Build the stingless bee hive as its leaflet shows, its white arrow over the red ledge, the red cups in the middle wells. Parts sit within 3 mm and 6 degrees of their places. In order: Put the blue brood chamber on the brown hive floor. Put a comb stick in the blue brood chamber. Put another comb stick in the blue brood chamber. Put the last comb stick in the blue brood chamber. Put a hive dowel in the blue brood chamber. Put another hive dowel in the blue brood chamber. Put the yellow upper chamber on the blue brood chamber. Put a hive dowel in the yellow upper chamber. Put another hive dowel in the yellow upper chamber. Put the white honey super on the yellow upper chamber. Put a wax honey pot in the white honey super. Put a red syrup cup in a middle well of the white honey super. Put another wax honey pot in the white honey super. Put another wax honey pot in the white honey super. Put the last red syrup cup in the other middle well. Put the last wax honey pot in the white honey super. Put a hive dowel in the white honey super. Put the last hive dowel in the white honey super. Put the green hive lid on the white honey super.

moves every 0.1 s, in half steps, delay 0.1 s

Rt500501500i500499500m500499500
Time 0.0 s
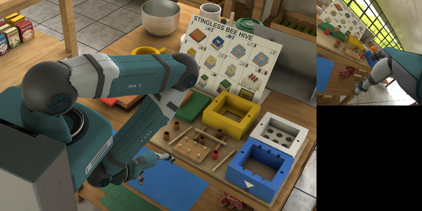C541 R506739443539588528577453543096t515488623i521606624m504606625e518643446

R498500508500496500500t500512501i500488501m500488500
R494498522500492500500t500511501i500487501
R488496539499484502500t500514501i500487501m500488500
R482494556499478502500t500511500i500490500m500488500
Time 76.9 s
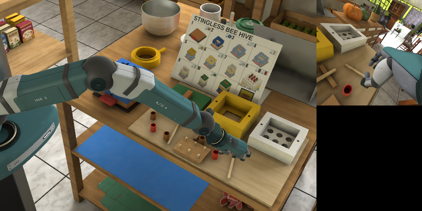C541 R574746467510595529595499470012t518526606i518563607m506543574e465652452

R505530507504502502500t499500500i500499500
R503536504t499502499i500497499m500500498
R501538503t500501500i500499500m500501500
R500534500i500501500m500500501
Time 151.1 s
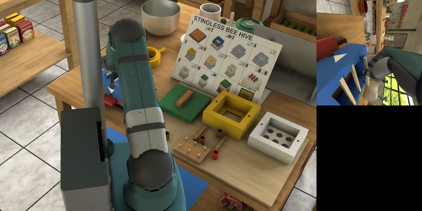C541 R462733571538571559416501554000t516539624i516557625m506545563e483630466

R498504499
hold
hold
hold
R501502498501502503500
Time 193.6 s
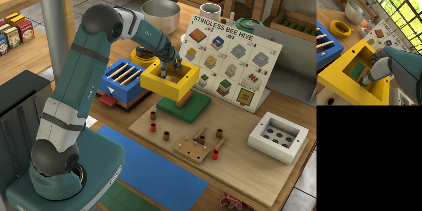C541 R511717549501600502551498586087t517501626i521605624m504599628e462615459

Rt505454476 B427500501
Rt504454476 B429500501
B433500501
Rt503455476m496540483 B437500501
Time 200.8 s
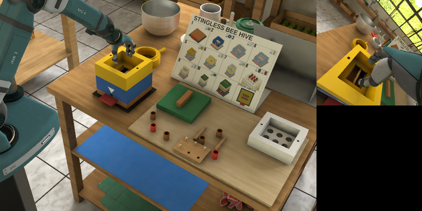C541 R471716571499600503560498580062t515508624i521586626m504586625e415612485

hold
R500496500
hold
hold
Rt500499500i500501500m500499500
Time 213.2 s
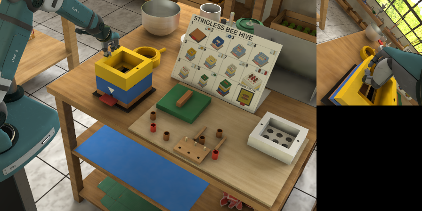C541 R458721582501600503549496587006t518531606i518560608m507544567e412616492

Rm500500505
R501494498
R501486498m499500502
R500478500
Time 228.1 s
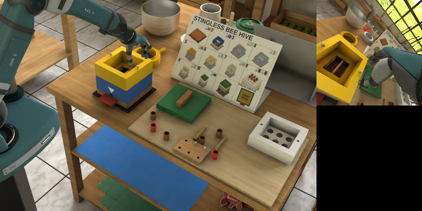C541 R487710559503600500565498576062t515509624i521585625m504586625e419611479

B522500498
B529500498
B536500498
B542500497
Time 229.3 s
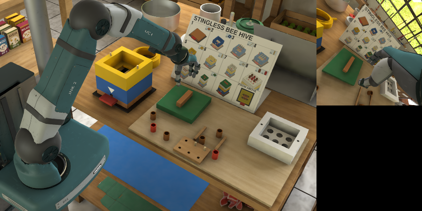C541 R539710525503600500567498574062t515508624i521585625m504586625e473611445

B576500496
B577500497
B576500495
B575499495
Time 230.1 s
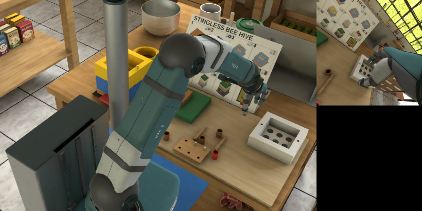C541 R593710488503600500569498573062t515508624i521585625m504586625e524611411

B559500495
B554500497
B548500497
B542500497
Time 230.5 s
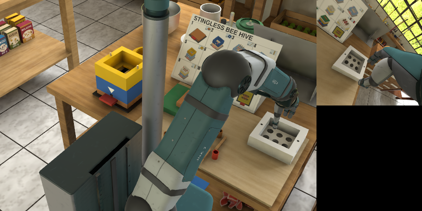C541 R614710474503600500569498572062t515508624i521585625m504586625e543611397

B535500497
B528500498
B521500499
B514500499
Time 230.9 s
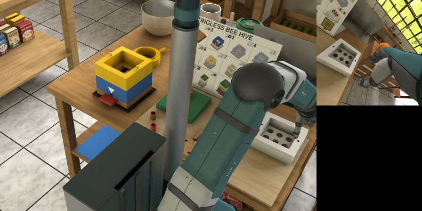C541 R626710465503600500570498572062t515508624i521585625m504586625e553611390

B507500500
hold
hold
hold
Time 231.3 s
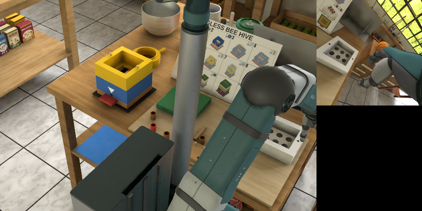C541 R628710463503600499570498572062t515508624i521585625m504586625e555611389

hold
R497508510500498500500
R495520524500496500500
R492534543500494500500
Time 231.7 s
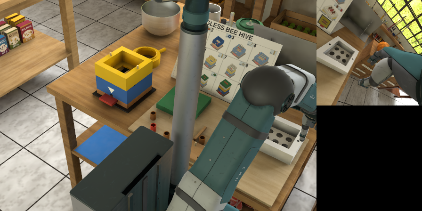C541 R627711465503600499569498572062t515508624i521585625m504586625e555612391

R491544556500492500500
R487556567502492501500
R485564577502490501500
R485566582502490501500
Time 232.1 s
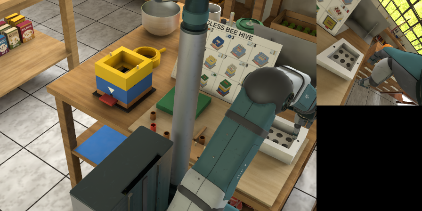C541 R625721477503600500565498576062t515508624i521585625m504586625e559621400

R483566581502490501500
R485560573502492501500
R487554563502494501500
R489546550503494499500
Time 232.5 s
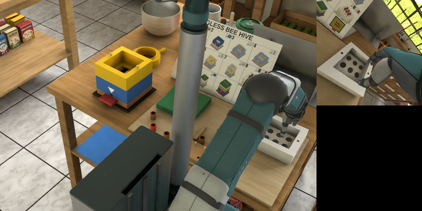C541 R623734492502600500560499580062t515508624i521585625m504586625e562633411

R492540536
R494532522
R497524512500498500500
R497512505
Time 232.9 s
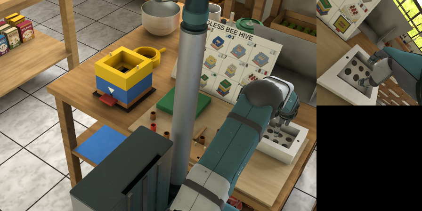C541 R621742499502600501558498581062t515508624i521585625m504586625e563640415

hold
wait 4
R501500498
hold
hold
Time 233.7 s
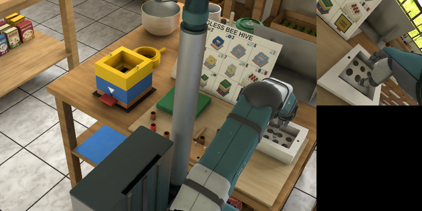C541 R621743499502600500558499582062t515508624i521585625m504586625e564640415

hold
R500510500
R500522500
R500532500
R500536500
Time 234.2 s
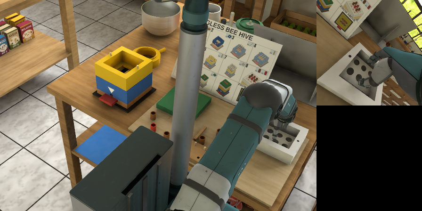C541 R621747499502600500558499582062t515508624i521585625m504586625e564643416

R500528500
R498520499t500494500i500506500m500505500
R498510499t500482500i500517500m500517500
Rt500481499i500517500m500519500
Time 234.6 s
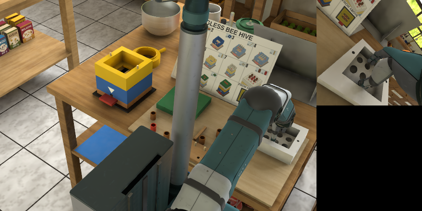C541 R621752500502600500558499582074t515503625i521593626m504592626e565646417

R500502500t500483498m500515500
R500502500t501484496i500505498m500515498
Rt501482495i500503499m499517498
Rt501480494m499518497
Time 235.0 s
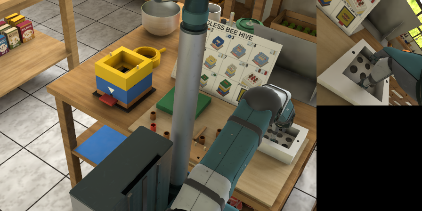C541 R621752499502600500558499581084t515500626i521603625m505595627e565646417

Rt501478493m499520496
Rt502476491m499522494
Rt502473490m499524493
Rt502472489i500502499m498526492
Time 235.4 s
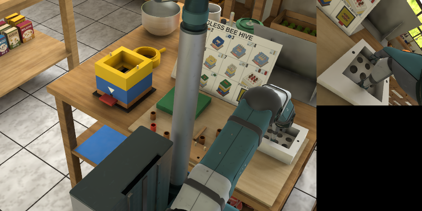C541 R621752499502600500558498581085t515499625i521604625m505595628e565646417

R498502499500500500500t500472489i500503499m498528492
Rt499470488m498530491
Rt502469488i500503499m498532490
Rt503467487m498533489
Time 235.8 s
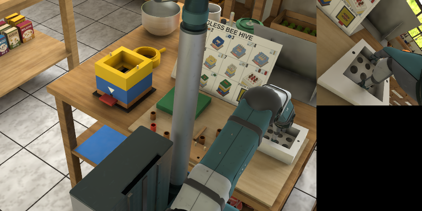C541 R621752499502600501558498581086t514500625i521605625m505596627e565645417

Rt503466486m498535488
Rt504464484m497536487
Rt504463483i500503499m497538486
Rt505461482m497539485
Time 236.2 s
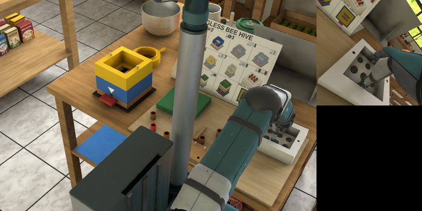C541 R621752499502600501558498581087t514500626i521605624m505597627e565645417

Rt505459480
R501500503t505458479m497538484
R501494503t506457479
R500488500t506456479
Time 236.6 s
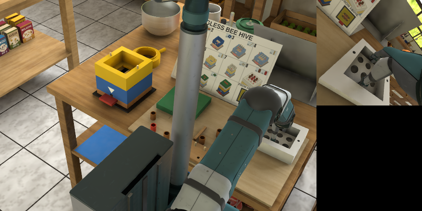C541 R621752499502600500558499581087t514501626i521607624m504600627e565646417

R500476500
R499466497m497537485
R491458491i501501500
R482454482
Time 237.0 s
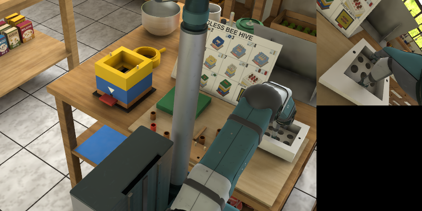C541 R621747499502600500558499581087t514502626i521607624m504600627e564641416

R471440473t506454478i501500500m497537484
R465428467500498500500t507454478
R462420464i499500500
R460418463500498500500t508454478m496537484
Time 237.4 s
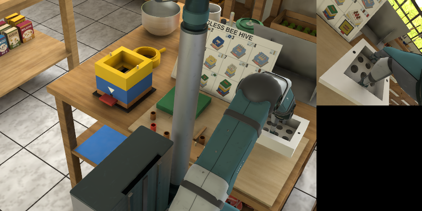C541 R614733493502600501557498582086t515502626i522605624m504600627e558628409

R458416462
R458418462500498500500t508453477
R462422464
R463426466497498501500
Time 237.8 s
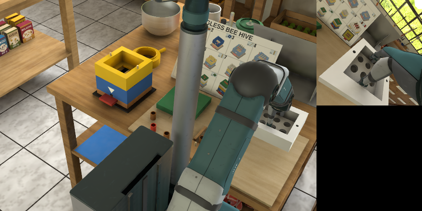C541 R606717485503600502556497583086t516502627i521606624m504600627e550615399

R469436472497498501500
R474448476
R481462484
R487472489500498500500t507453476m496538484
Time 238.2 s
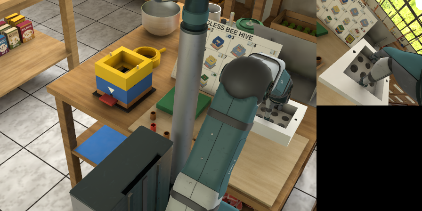C541 R601707480502600501555498583086t516502627i521606624m504600627e544608392

R494486495
R497492496
hold
hold
hold
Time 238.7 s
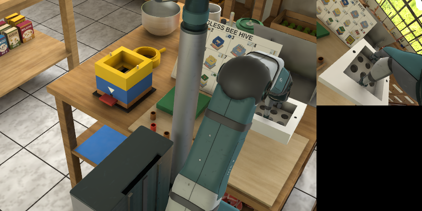C541 R600705479502600501555498584087t516501627i521606624m504600627e543607391

Rm495538484 B497500500
B491500500
R500498500500500500500 B483500500
R497498501m496539484 B476500500
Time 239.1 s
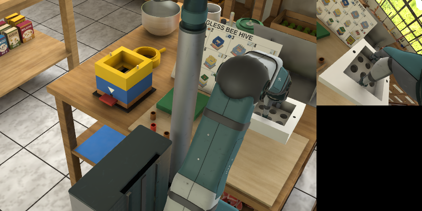C541 R597705481502600501555498583087t516501627i521606624m504599627e541607393

B469500500
B462500500
Rt508453476 B456500500
R497496501 B451500500
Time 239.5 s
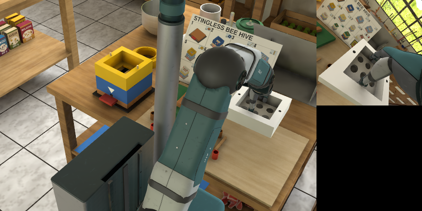C541 R585705490502600501555498583087t516501626i521606624m504600628e528607401

Rm496538483 B445500500
B440500500
Rt507454476 B436500500
B433500500
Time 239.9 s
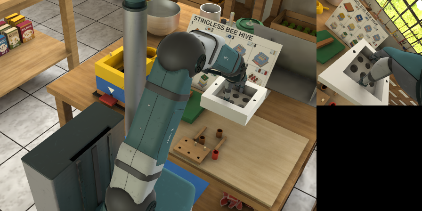C541 R565705504502600501555498583087t517501626i521606624m504599628e509607415

Rt506454476 B429500500
B427500501
Rm497539484 B425500501
Ri501500500 B424500500
